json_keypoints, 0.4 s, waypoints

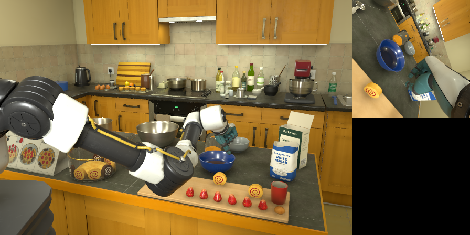R 525 -655 142, 16 -40 -90, 97 -9 21, 4, tips 15 33 124, 16 61 126, 6 44 74, -10 40 66, -21 39 59. Base. Camera -571 -474 557, 97 1 -25, 1 -100 -1
{"arm": {"points": [506.0, -607.3, 250.3, 513.1, -654.1, 139.4, 536.2, -656.2, 144.3], "thumb": [14.9, 33.5, 124.3], "index": [15.8, 60.7, 125.7], "middle": [6.3, 43.5, 74.1], "ring": [-9.7, 39.9, 65.8], "little": [-21.5, 39.4, 59.4]}, "base": [0.0, 0.0, 0.000]}

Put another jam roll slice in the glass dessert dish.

{"arm": {"points": [506.2, -606.9, 250.2, 513.3, -653.7, 139.3, 536.3, -655.7, 144.2], "thumb": [15.0, 33.7, 124.6], "index": [15.7, 60.7, 125.7], "middle": [6.3, 43.5, 74.2], "ring": [-9.8, 40.1, 66.0], "little": [-21.3, 39.4, 59.5]}, "base": [16.2, 35.6, -0.168]}
